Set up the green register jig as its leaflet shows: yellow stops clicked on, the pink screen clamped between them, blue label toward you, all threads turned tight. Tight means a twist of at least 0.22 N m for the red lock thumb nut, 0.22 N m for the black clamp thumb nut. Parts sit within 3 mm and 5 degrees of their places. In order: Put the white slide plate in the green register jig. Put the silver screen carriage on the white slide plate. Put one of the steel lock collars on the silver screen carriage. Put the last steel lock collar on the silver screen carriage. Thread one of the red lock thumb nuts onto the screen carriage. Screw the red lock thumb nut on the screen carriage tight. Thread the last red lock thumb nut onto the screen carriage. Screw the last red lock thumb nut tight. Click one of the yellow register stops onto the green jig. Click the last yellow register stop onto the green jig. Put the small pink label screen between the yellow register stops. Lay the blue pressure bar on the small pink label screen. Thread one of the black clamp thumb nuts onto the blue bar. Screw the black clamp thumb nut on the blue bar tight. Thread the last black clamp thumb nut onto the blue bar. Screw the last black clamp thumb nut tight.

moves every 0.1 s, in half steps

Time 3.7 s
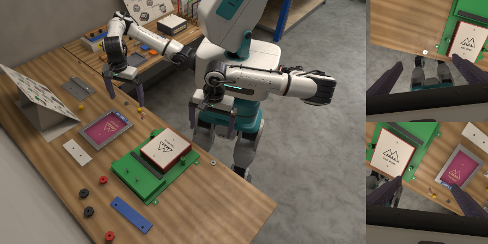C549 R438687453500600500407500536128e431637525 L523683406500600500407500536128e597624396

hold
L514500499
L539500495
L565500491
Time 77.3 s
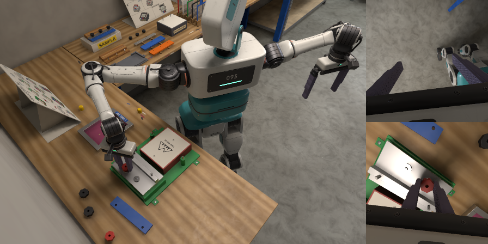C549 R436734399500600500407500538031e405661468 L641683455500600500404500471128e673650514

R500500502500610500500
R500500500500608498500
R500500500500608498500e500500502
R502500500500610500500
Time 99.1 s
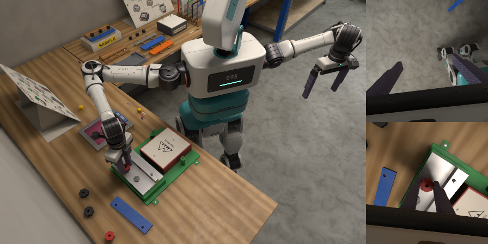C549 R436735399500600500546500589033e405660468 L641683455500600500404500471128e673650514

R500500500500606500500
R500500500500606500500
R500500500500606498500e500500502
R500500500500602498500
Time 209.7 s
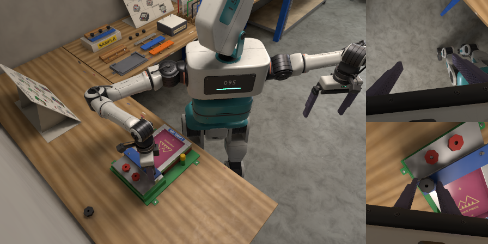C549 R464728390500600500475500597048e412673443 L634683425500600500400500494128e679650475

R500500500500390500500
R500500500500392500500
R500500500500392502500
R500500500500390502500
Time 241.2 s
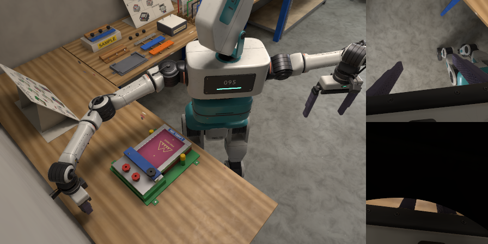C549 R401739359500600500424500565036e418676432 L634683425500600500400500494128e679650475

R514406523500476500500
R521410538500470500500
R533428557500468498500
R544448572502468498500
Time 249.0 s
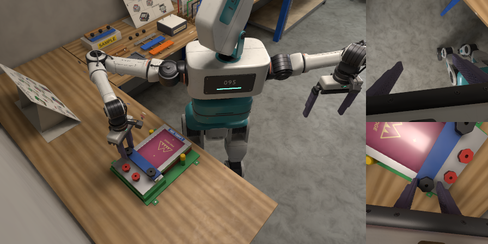C549 R436728416500600500473500404049e407659485 L634683425500600500400500494128e679650475

R502502502500390500500e500506500
R500502500500390500500
R500500500500390500500
R500500500500392500500
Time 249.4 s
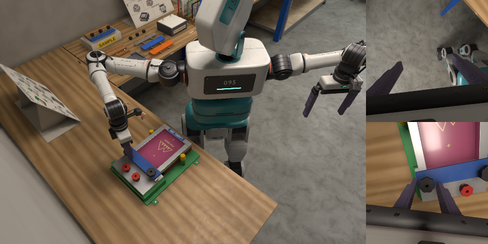C549 R437728416500600500554500416049e406659485 L634683425500600500400500494128e679650475

R500500500500392500500
R500500500498390500500e500508504
R500500500498390500500
R500500500500392500500
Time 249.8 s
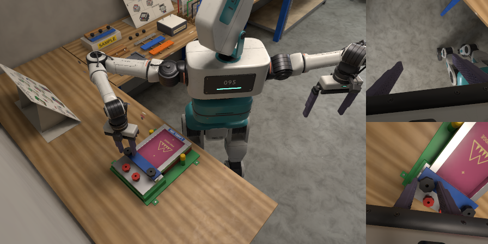C549 R436728416500600499599500483049e406660485 L634683425500600500400500494128e679650475

R500500500500392502500
R500500500500390502500
R500500500500390500500
R500500500500390500500
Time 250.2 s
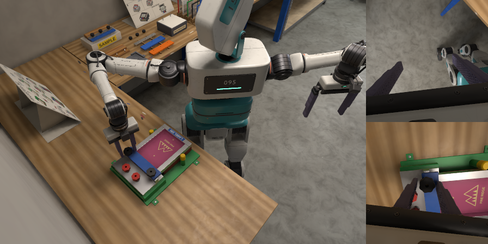C549 R437728416500600500578500562049e406660485 L634683425500600500400500494128e679650475

R500500500500392500500e500504498
R500500500500392500500
R500500498500390500500
R500500500500390500500
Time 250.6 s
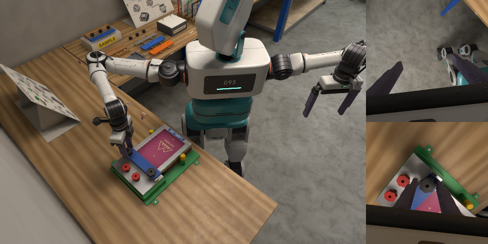C549 R437729416500600500506500600049e406660485 L634683425500600500400500494128e679650475

R500500500500390500500e500504498
R500500500500392502500
R500500500500392502500
R500500500500390500500
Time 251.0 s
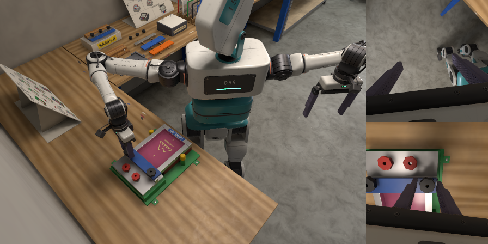C549 R437728416500600500430500572049e406660485 L634683425500600500400500494128e679650475

R500500500500390500500e500504498
R500500500500392500500
R500500500500392500500
R500500500500394502460
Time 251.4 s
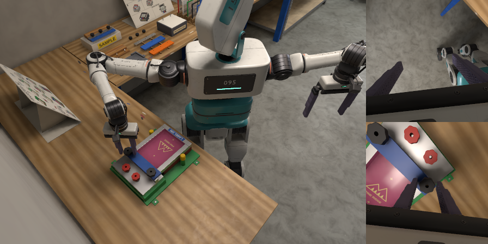C549 R437728416501600500400501497049e406661485 L634683425500600500400500494128e679650475

R500500500500426502460e498506502
R500500500500468500460
R500500500500492500500
R500500502500498500460
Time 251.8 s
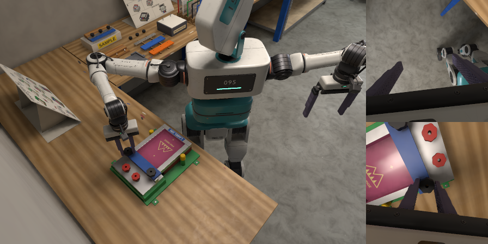C549 R437728416500600499404500473037e406661485 L634683425500600500400500494128e679650475

R500500502500500500490
R500500502500500500490
R500500502500500500490
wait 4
R500500502500548500500
R500500502500594500500
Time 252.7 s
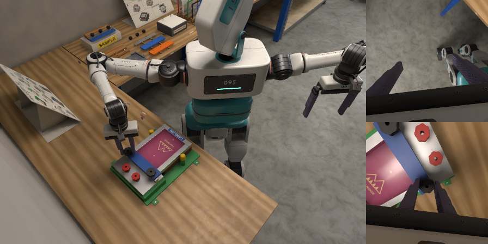C549 R437728416500600499400500497037e406661485 L634683425500600500400500494128e679650475

R500500502500608500500
R500500502500610498500
R500500502500612498500e500506502
R502500502500610498500
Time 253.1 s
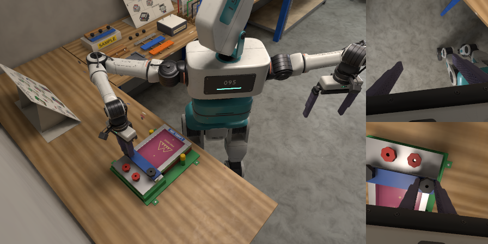C549 R436728416500600499430500572037e406661485 L634683425500600500400500494128e679650475

R502500500500610498500
R502500500500610498500
R502500500500610498500
R502500500500610498500
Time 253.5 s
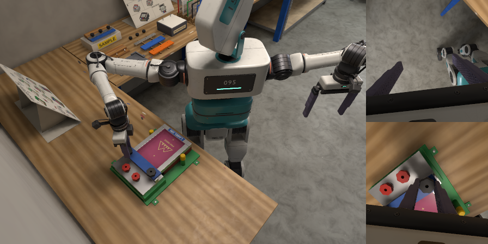C549 R436729416499600500507500600037e406660485 L634683425500600500400500494128e679650475

R502500500498610498500
R502500498498610498500e500504504
R502500498498610498500
R502500498498608498500
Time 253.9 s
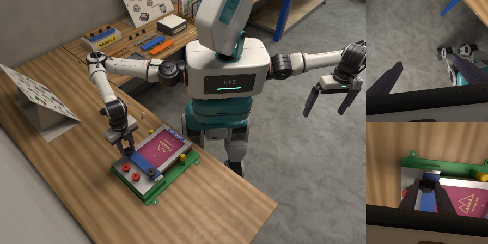C549 R436729416500600500579500562037e406661485 L634683425500600500400500494128e679650475

R502500498498608500500
R502500496498610500500
R500500496498610500500
R500500496498610500500e500504500
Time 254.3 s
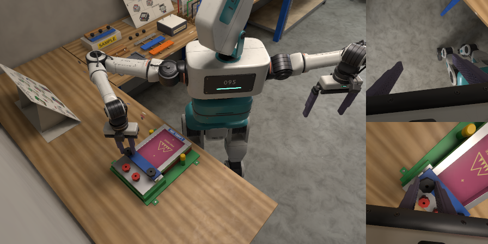C549 R437729416500600500599500483037e406659485 L634683426500600500400500494128e679650475

R500500496498610500500
R500500496498608500500
R498500496498608500500
R498500498498610500500
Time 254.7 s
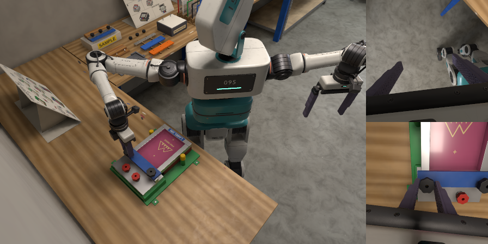C549 R437729416500600500554500416037e406659485 L634683426500600500400500494128e679650475

R498500498498610500500e502502500
R498500498498610500500
R498500498500610500500
R498500498500610500500
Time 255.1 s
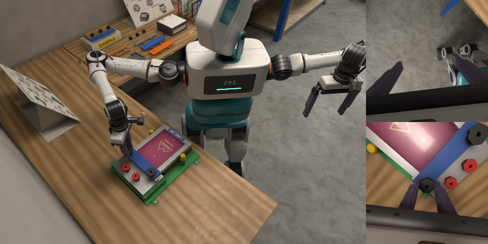C549 R437729416500600500474500404037e406659485 L634683425500600500400500494128e679650475

R498500500498610500500
R498500500500602500512e500500500
R498500500500566500500
R498500500498526500500
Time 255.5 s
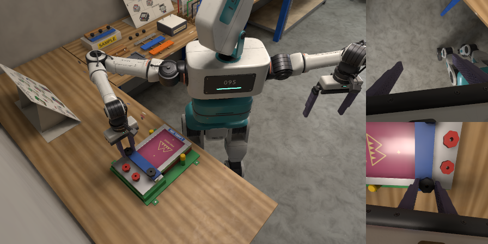C549 R437729416500600500423500436048e406659485 L634683425500600500400500494128e679650475

hold
hold
hold
hold
R500500500500454500500
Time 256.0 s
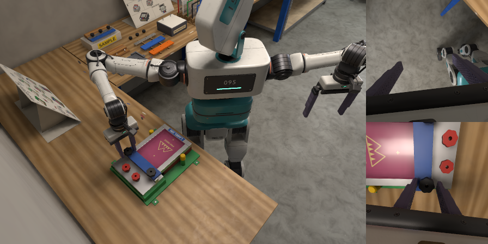C549 R437729416500600499426500433049e407659485 L634683425500600500400500494128e679650475

R500500500500408502500
R500500500500392502500e498508500
R500500500500390500500
R500500500500390500500
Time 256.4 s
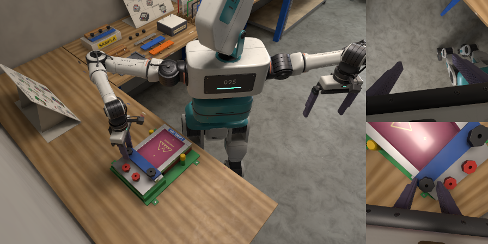C549 R436729416501600500498500400049e406660485 L634683425500600500400500494128e679649475

R500500502500390502500
R500500500500390502500
R500500500500392500500
R500500500500392500500e500506500
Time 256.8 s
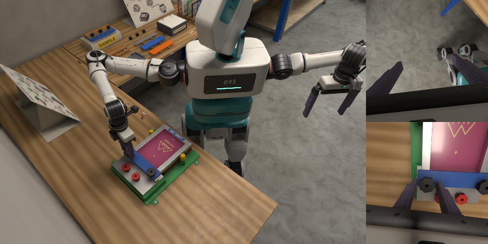C549 R436729416500600500573500432049e406659485 L634683425500600500400500494128e679650475

R500500500500390500500
R500500500500390500500
R500500500500392500500
R500500500500392500500
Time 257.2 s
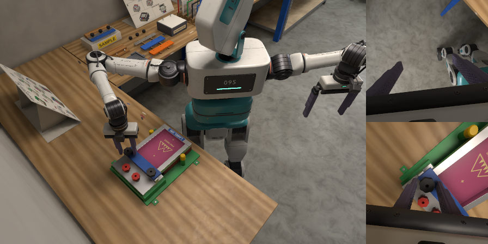C549 R436729416500600500600500508049e406660485 L634683425500600500400500494128e679650475

R500500500500390500500e500504498
R500500500498390500500
R500500500498392500500
R500500500500392502500
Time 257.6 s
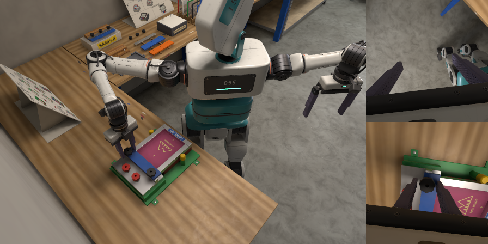C549 R437729416500600499561500579049e407660485 L634683425500600500400500494128e679650475

R500500500500390502500e498510498
R500500500500390500500
R500500500500390500500
R500502500500392500500
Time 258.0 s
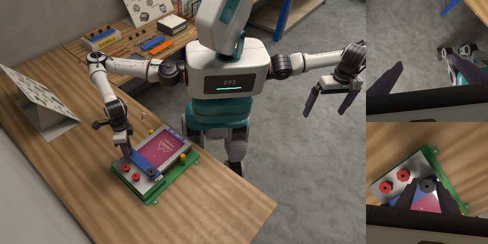C549 R436729416500600499481501598049e406661485 L634683425500600500400500494128e679650475

R502500500500392500500
R500500500500390502500
R500500500500390502500
R500500500500392500500e500508496
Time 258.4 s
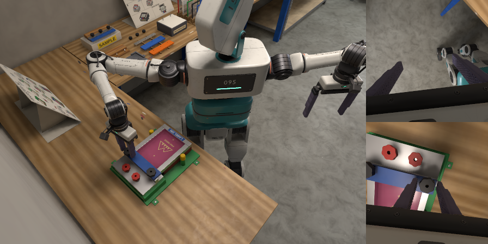C549 R437729416500600499415500552049e406660485 L634683425500600500400500494128e679650475

R500500500500392500500
R500498500500390502500
R500500500500398502460
R500500500500434500460
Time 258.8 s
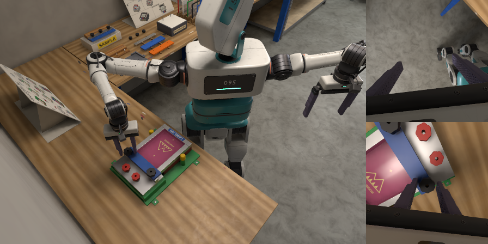C549 R437729416500600500402500479049e406661485 L634683425500600500400500494128e679650475

R500500500500474500460
hold
R500500500500500500463
hold
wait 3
